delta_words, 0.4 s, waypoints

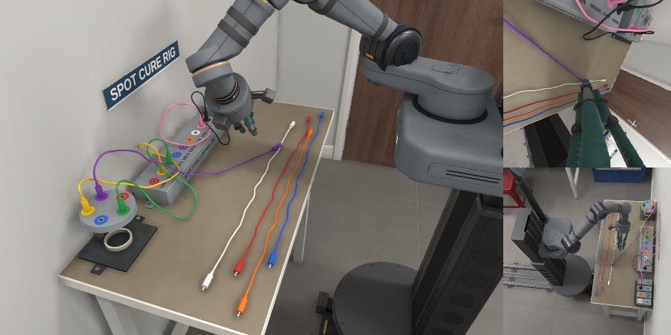R -14 510 848, 24 79 56, -63 -31 71, 23. Base. Camera 632, -1 61 80, 100 1 0

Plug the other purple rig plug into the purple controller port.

R right 27 down 59 away 36 tipaway 5 cw 14 tipright 4 B500500500
